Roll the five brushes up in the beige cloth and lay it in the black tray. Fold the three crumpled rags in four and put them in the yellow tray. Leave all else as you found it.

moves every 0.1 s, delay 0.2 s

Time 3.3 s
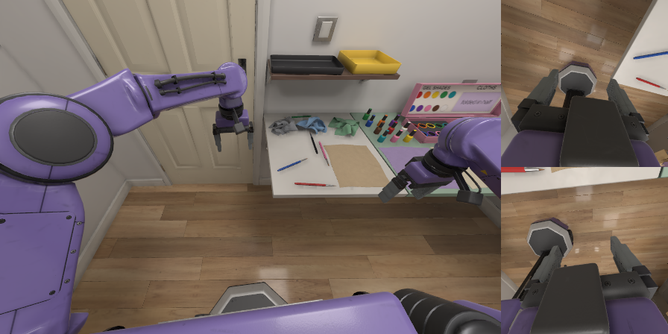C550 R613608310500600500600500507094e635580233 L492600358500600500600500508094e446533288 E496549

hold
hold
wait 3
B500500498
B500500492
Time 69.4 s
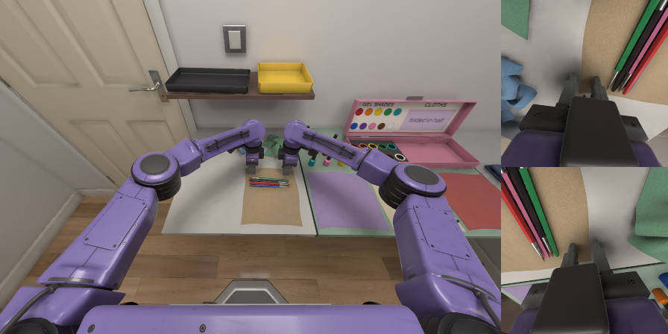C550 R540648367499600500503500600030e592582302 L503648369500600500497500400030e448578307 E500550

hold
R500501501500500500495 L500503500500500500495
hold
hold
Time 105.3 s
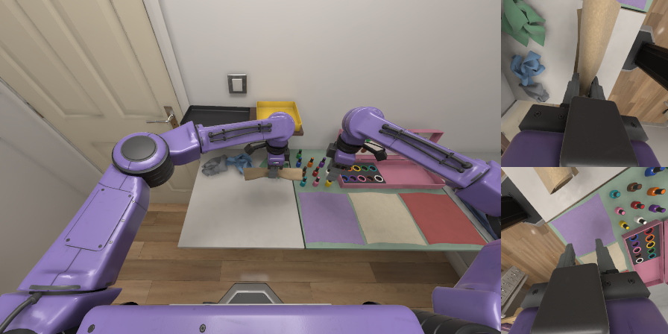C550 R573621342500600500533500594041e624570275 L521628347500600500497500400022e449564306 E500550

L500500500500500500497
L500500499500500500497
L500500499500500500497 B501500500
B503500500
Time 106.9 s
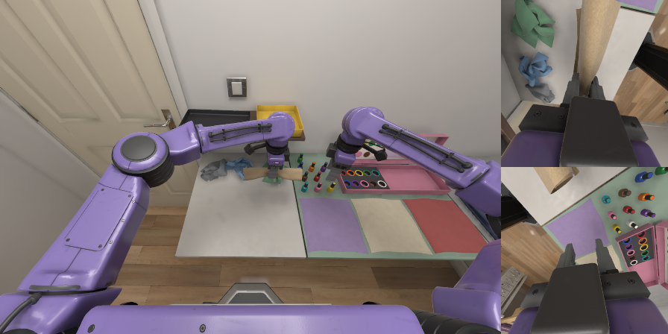C550 R573621342500600500533500594041e624570275 L521628347500600500497500400022e449564305 E500550

B505500500
B503500500
hold
hold
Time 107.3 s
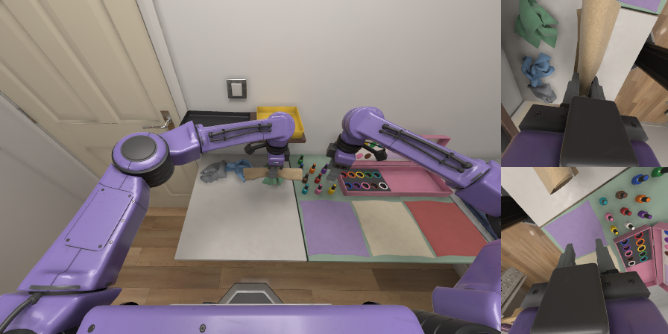C550 R573621342500600500533500594041e624570275 L521628347500600500497500400022e449564305 E500550

L500499499500500500497
hold
hold
L500500501500500500497
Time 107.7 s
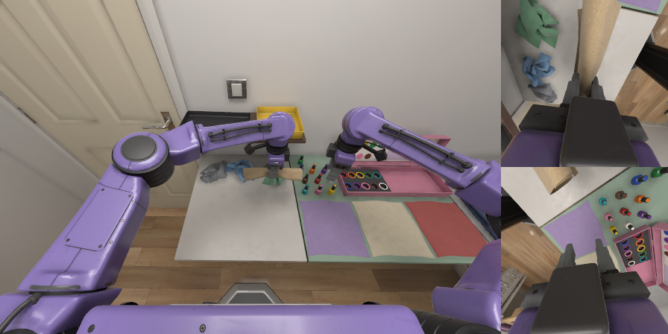C550 R573621342500600500533500594041e624570275 L521628347500600500497500400022e449564306 E500550

L500500500500500500497
hold
L499499499500500500497
L499499500
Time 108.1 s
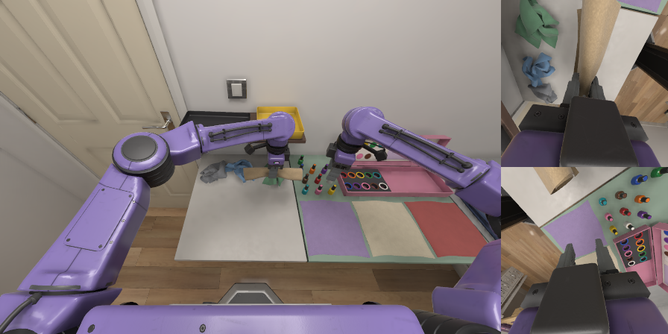C550 R573621342500600500533500594041e624570275 L521628347500600500497500400022e449564306 E500550

L499499500500500500497
L500500500500500500497
hold
L500500500500500500497
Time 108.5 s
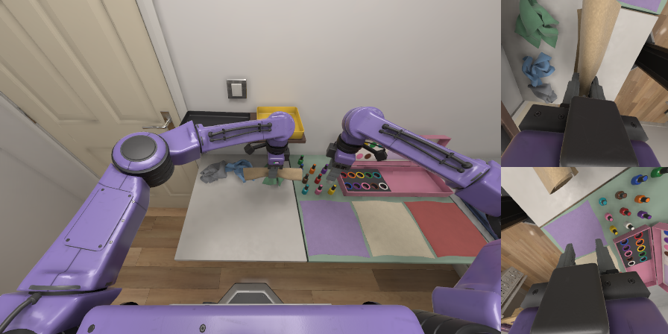C550 R573621342500600500533500594041e624570275 L521628347500600500497500400022e449564306 E500550

L500500500500500500497
L500500500500500500497
L500499500500500500497
L500499500500500500497
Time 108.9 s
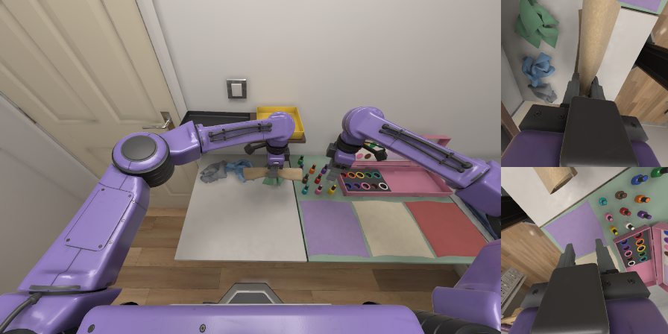C550 R573621342500600500533500594041e624570275 L521628347500600500497500400022e449564306 E500550

hold
L496495500501500500497
L491488501502500500497
L482479504504500500497
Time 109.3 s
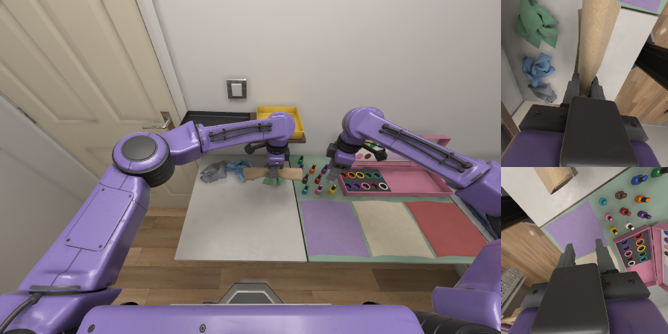C550 R573621342500600500533500594041e624570275 L521628347500600500497500400022e449564306 E500550

L475471506505500500497
L470466509506500500500
L468465511506500500500e470483496
L467467512506500500500
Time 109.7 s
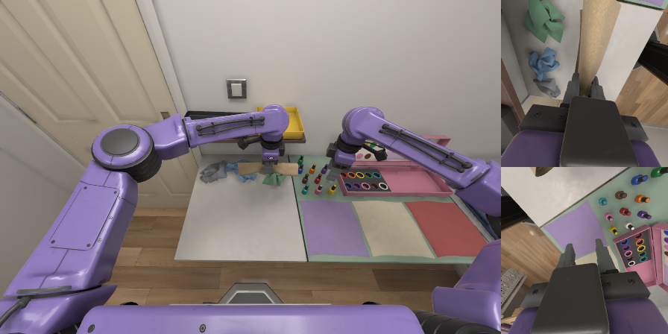C550 R573621342500600500533500594041e624570275 L515620348500600505497505400022e443559305 E500550

L466469514506500500497
L464471516507501501500
L463473517507501501500
L461476518507500501500e471494492
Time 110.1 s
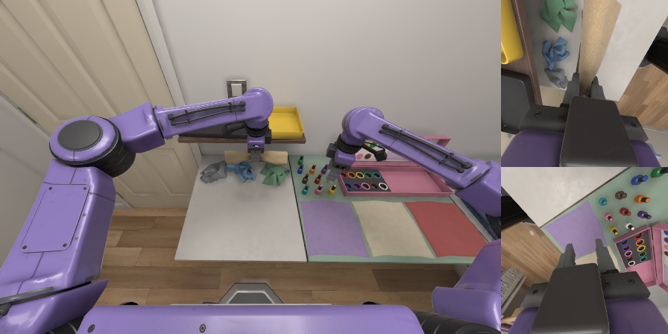C550 R573621342500600500533500594041e624570275 L504609353500599512497512401022e433554303 E500550

L461479519507500500500
L460481521507500500500
L460482523507500500500
L461484525507500500500
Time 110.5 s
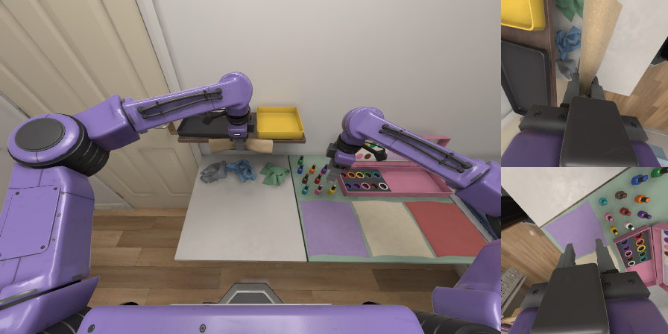C550 R573621342500600500533500594041e624570275 L490601359500598521496521402022e423551301 E500550

L462486526507500501500e480504494
L464489529507500501500
L467492531507500500500
L472496532505500500497
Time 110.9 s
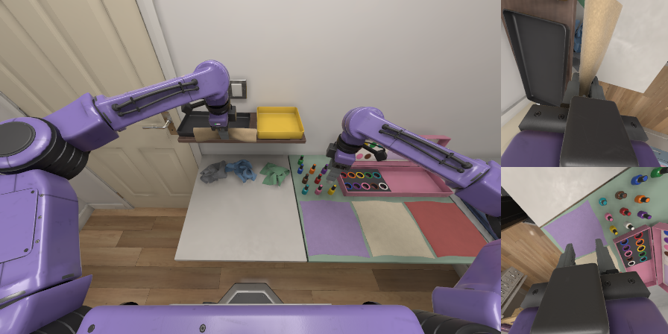C550 R573621342500600500533500594041e624570275 L477596368500596529496529404022e414550298 E500550

L477498531503500500497
L481499530502500500497
L484500530501500500497e511509507
L486501530501500500497e514510509
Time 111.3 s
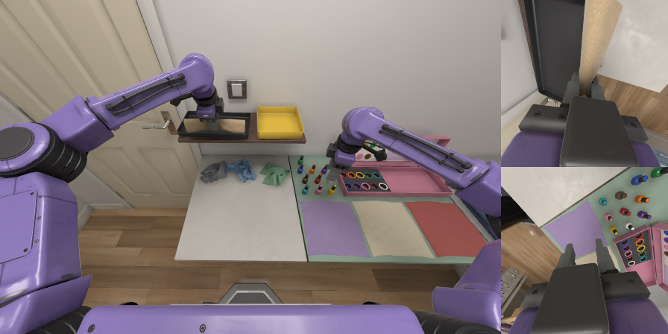C550 R573621342500600500533500594041e624570275 L467594378500594534496534406022e412553297 E500550

L488502529500500500497
L491507524500500500497
L495511517501500500497
L499513510501500501497
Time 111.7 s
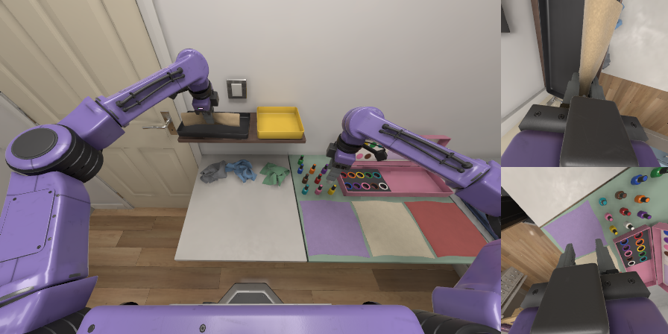C550 R573621342500600500533500594041e624570275 L462595389500594534496534406022e416556300 E500550

L500512505501500501497
hold
L500504500500500500497
hold
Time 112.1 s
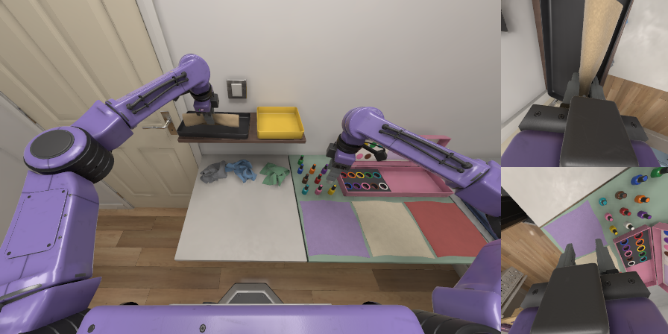C550 R573621342500600500533500594041e624570275 L462599392499594534496534406022e420558302 E500550

L500500500500500500497
L500500500500500500497
hold
hold
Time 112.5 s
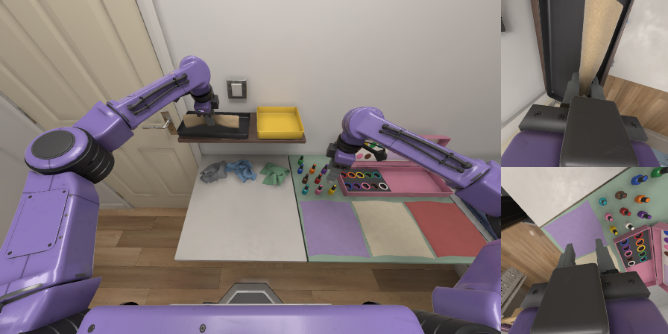C550 R573621342500600500533500594041e624570275 L462599393499594534496534406022e420558302 E500550

hold
hold
hold
L500501499500500500497
L501504499
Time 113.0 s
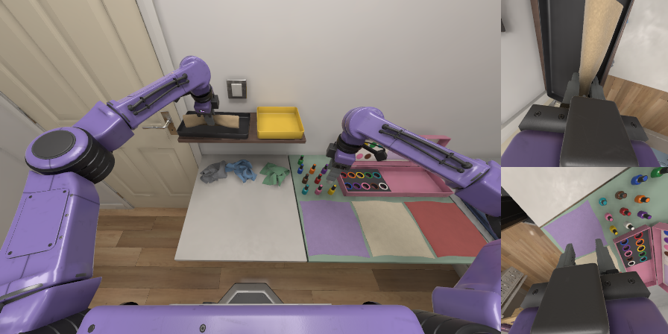C550 R573621342500600500533500594041e624570275 L462600393499594534496534406022e420558302 E500550

L501507500500500500497
L501510500500500499497
L501511501
L501511503
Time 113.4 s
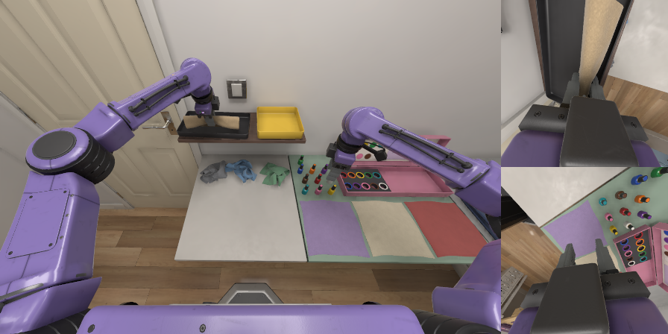C550 R573621342500600500533500594041e624570275 L462601393499594534496534406022e419559302 E500550

L500508506500500500497
L500506509
L500504510
L500503511
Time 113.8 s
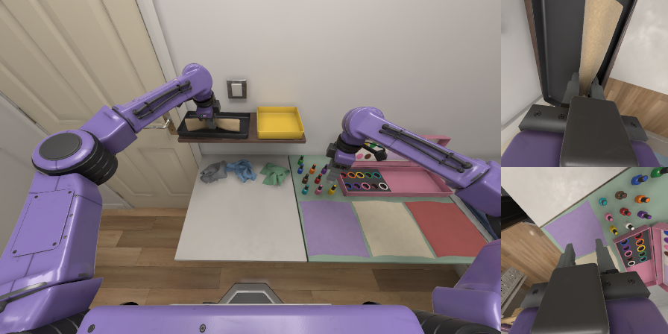C550 R573621342500600500533500594041e624570275 L462605394500594534496534406022e420560303 E500550

L500503511501500500500
L500504512502500500497
L500505511
L500506511503500500500
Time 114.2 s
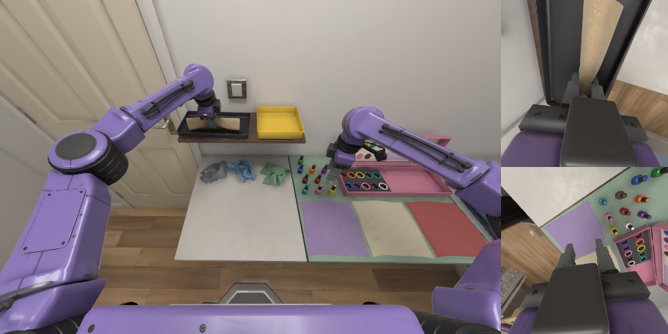C550 R573621342500600500533500594041e624570275 L462606398500594534496534406022e424561304 E500550

L500506511503500500500
L500507510503500500497e506510503
L499507509503500500497e505509503
L500507508502500500497
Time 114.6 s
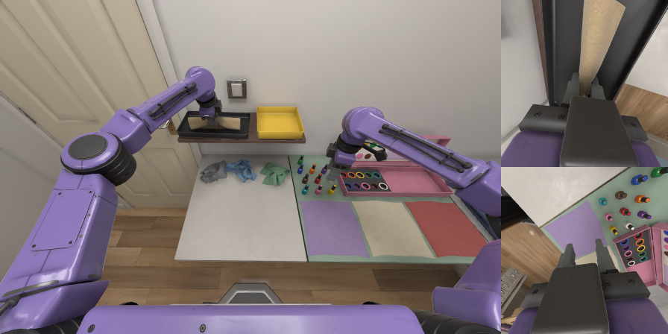C550 R573621342500600500533500594041e624570275 L462608402500593537496537407022e427563305 E500550

L500507507502500500497
L500506506
L500506505
L500506505500500500497
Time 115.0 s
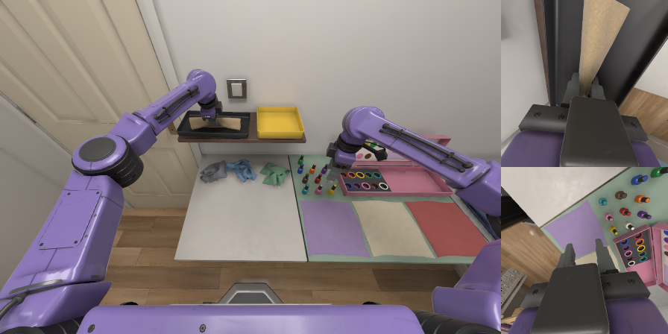C550 R573621342500600500533500594041e624570275 L462611404500592539496539408022e430565306 E500550

L500505504500500500497
L500504503
L500502501500500500497
hold
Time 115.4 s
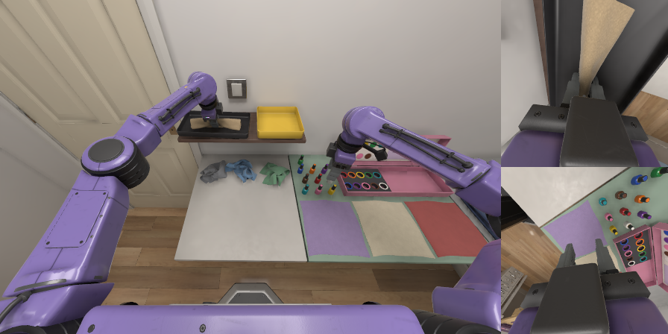C550 R573621342500600500533500594041e624570275 L462613406500592539496539408022e432567306 E500550

L500501500500500500497
L500501500500500500497
hold
hold
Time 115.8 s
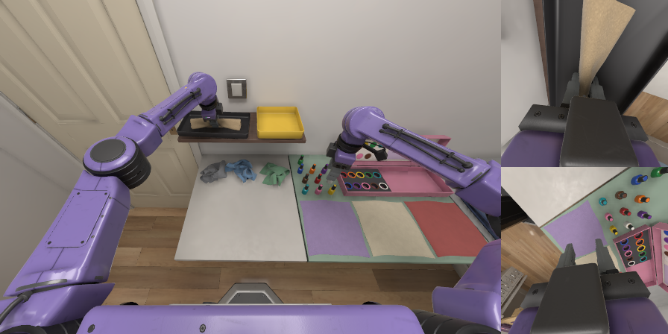C550 R573621342500600500533500594041e624570275 L462613407500592539496539408022e433567306 E500550

L500501500500500500497
hold
hold
L500501500500500500497
L500501500500500500506
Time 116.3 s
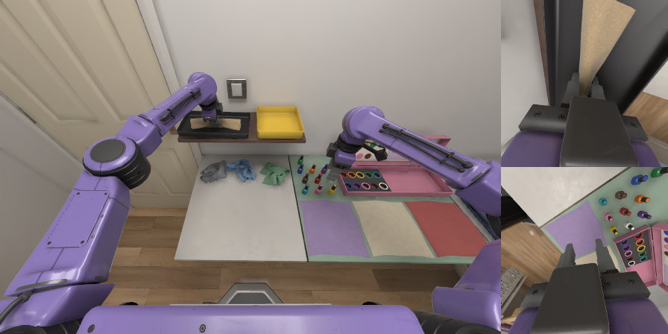C550 R573621342500600500533500594041e624570275 L462613407500592539496539408022e433567306 E500550

L500499500
L500499500500500501510
L500498500
L500499501500500500507
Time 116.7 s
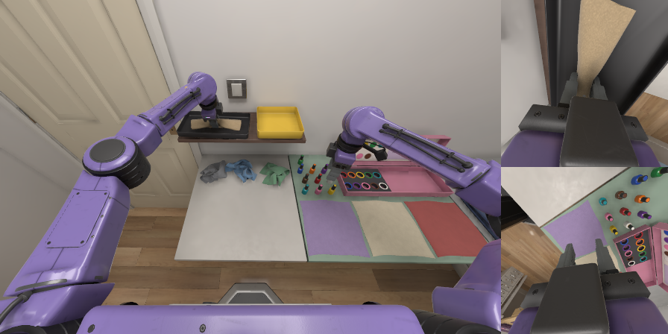C550 R573621342500600500533500594041e624570275 L462612407500592539496539408035e433567306 E500550

hold
L500499501500500500506
hold
L500499500500500500507
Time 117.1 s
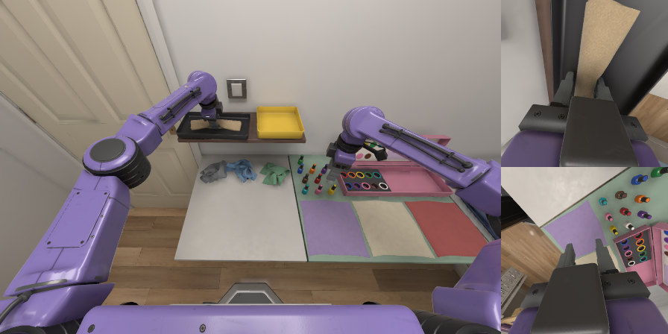C550 R573621342500600500533500594041e624570275 L462611407500592539496539408048e433567306 E500550

L499498500
L499499500500500500507
L499498500
L500499501500500500507
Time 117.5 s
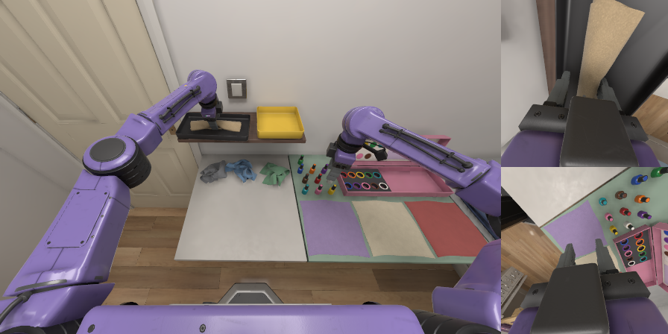C550 R573621342500600500533500594041e624570275 L462611406500592539496539408062e433566306 E500550

L500498501
L500499501
hold
hold
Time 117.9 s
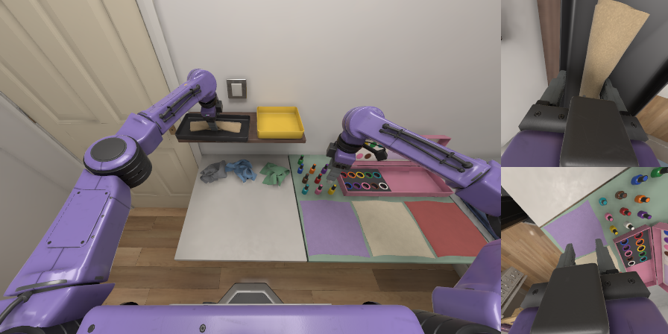C550 R573621342500600500533500594041e624570275 L462611407500592539496539408068e434566306 E500550

hold
hold
L500495499
L500490499
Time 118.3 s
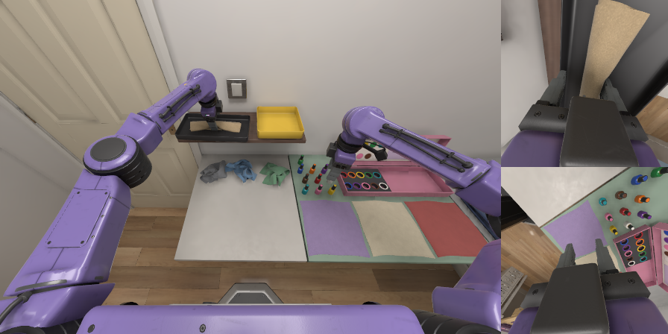C550 R573621342500600500533500594041e624570275 L462610407500592539496539408068e434566306 E500550

L500482497
L500477494
L500475490
L498475485500499500497
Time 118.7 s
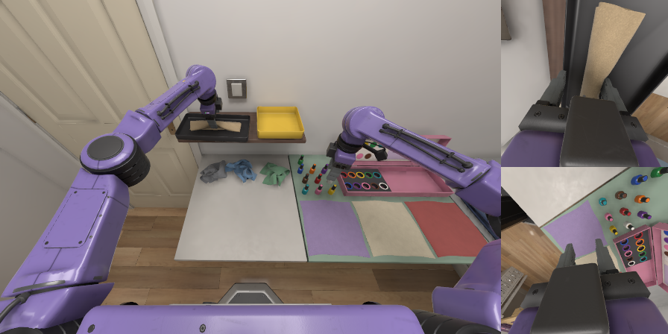C550 R573621342500600500533500594041e624570275 L462606406500592539496539408068e434565306 E500550

L491476474499495498500e463485491
L484477461498490496497e449483486
L476481450497487495500e439484478
L472484444496487495497e440486473
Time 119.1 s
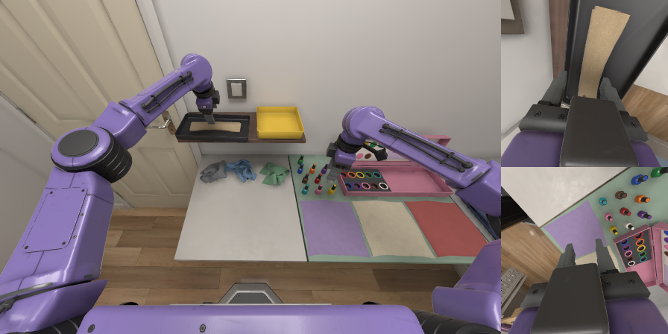C550 R573621342500600500533500594041e624570275 L461598400500592539499539408062e427560304 E500550

L471491442495486495500e445489470
L473495442494484495497e451493469
L476501443493482494500
L478505444492480494497
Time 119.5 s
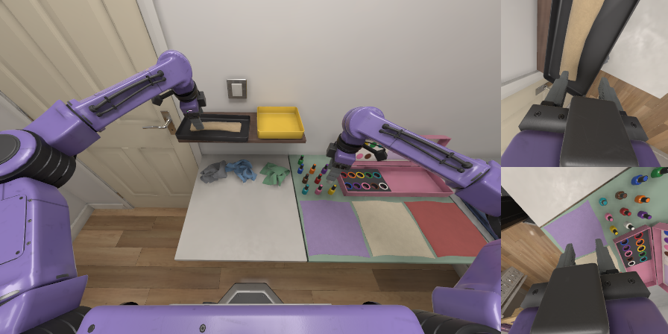C550 R573621342500600500533500594041e624570275 L452593381499593536516536408056e406555296 E500550

L479509445491479494500
L480512446491478494497
L482517447491478494500e472503471
L484520449492479494497e474507472
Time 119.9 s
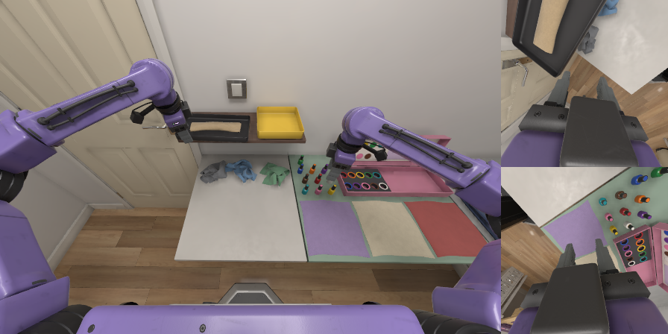C550 R573621342500600500533500594041e624570275 L443595360499596527543525413050e390553282 E500550

L488520456493482495500e479509477
L491518466494487497497
L495512480496492498500
L498506491497496499496
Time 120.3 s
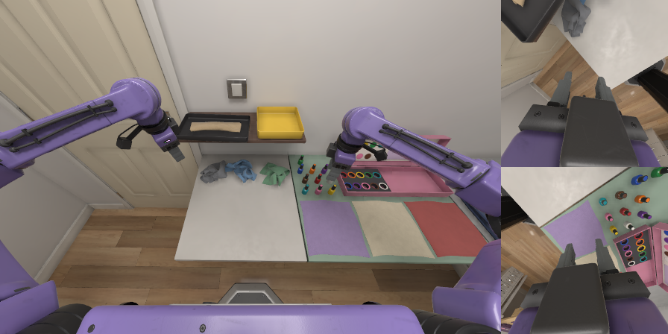C550 R573621342500600500533500594041e624570275 L439602344499598520562516423044e382555273 E500550

hold
hold
hold
L506503505502504501497
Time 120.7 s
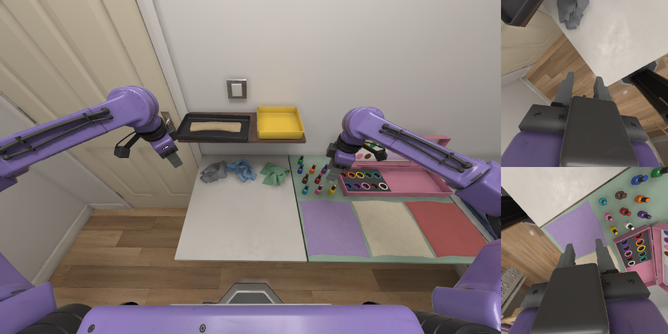C550 R573621342500600500533500594041e624570275 L438603342500598518565514425040e381556272 E500550

L513506512503507503492
L523509520506512505493
L529511527507516506491
L531512530509519506500
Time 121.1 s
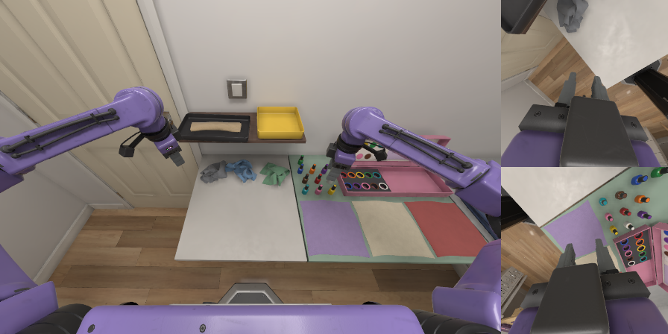C550 R573621342500600500533500594041e624570275 L442605346498598521559518421030e384555276 E500550

L530512531509520507494
L527511530510520507500e519508523
L525510529510520507493e517510520
L523509528510520506500
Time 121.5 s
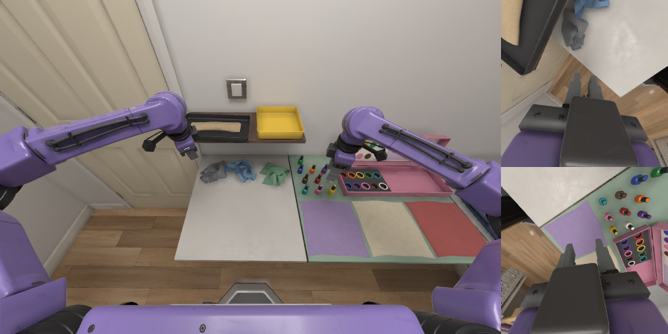C550 R573621342500600500533500594041e624570275 L451609354496596529541528413017e389555282 E500550

L520508528510520506497
L516506527510520507500
L513505526510519507497
L509503524509517506500
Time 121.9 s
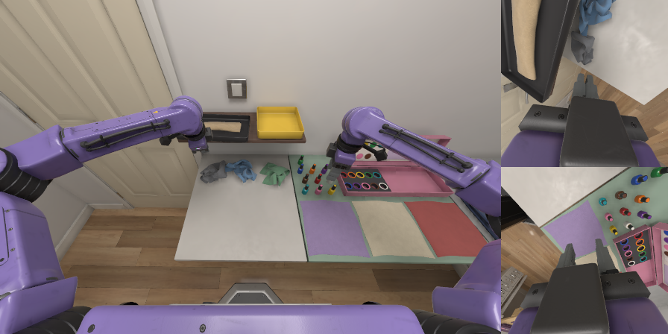C550 R573621342500600500533500594041e624570275 L459612365497591541514541410004e396559290 E500550

L506503523507513504500e506510507
L504502522504508503500e507509507
L502502520502504501500
L501501516
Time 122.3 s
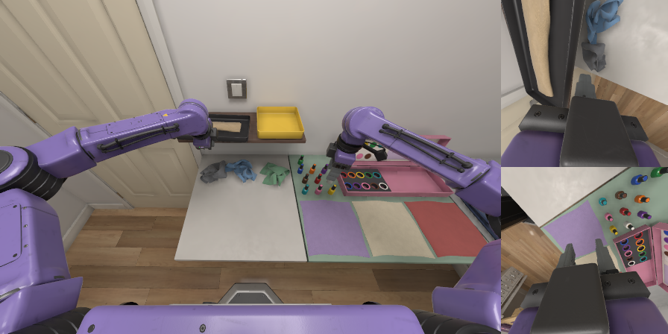C550 R573621342500600500533500594041e624570275 L462613373499587549498549413000e398561292 E500550

L501500512
L500499509
L500499508
L500500508
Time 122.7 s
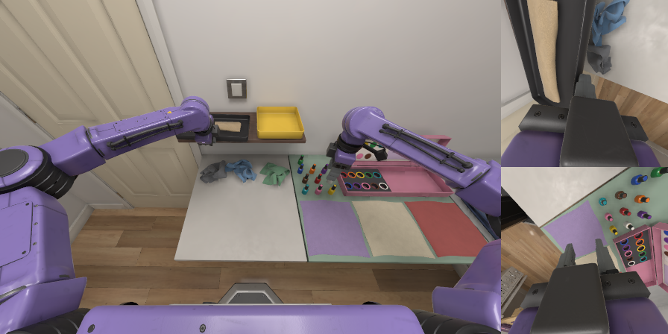C550 R573621342500600500533500594041e624570275 L462613378500587549495549413000e400562294 E500550

L500500508
L500500508
L500500508
L500500506
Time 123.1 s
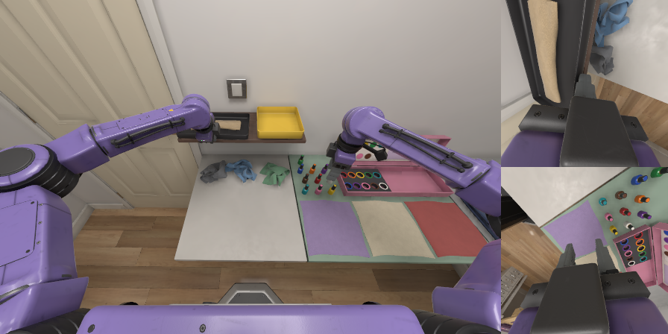C550 R573621342500600500533500594041e624570275 L462613381500587550495549413000e402562295 E500550

hold
hold
hold
L500500495
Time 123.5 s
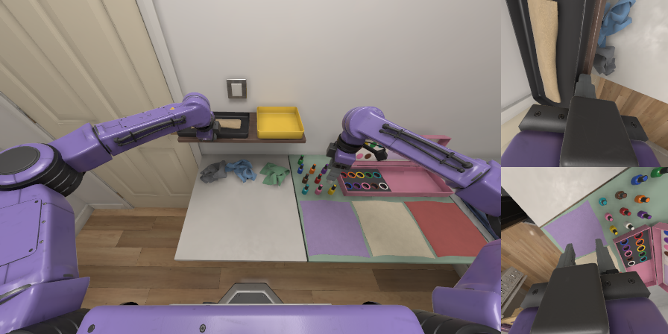C550 R573621342500600500533500594041e624570275 L462613383500587550495549413000e403563296 E500550

L500500488500500500507
L500500477499498499500
L500501468498496498511e485498490
L503505458496491496500e484498489
L506511451493487494510e487497490
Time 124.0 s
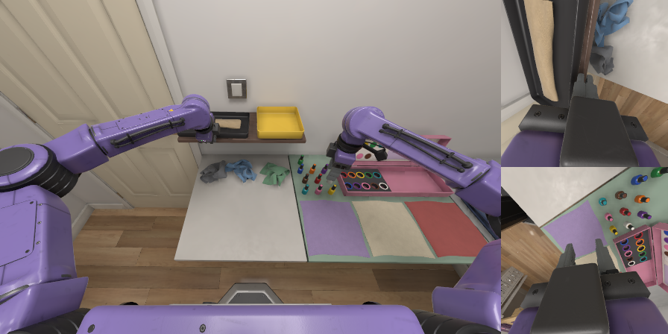C550 R573621342500600500533500594041e624570275 L462613378500587549497549413015e400561293 E500550

L511517445492484492500e489496491
L513521444491483492505e492497493
L513520451492486494500e494497495
L510517461494489495500e497498497
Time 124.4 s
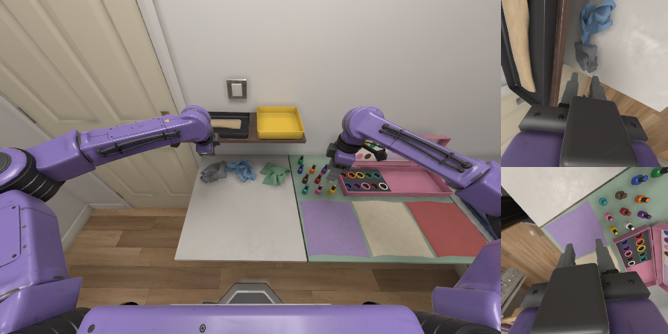C550 R573621342500600500533500594041e624570275 L465618361499590543513543411031e396561290 E500550

L506511477e499500499
hold
hold
L500500499499500500500
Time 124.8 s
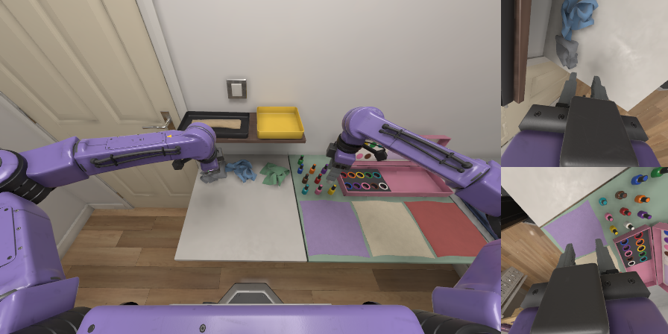C550 R573621342500600500533500594041e624570275 L468622350500592538526537411030e395560289 E500550

hold
hold
L500500500
R500504500e500504500 L500505500e500505500
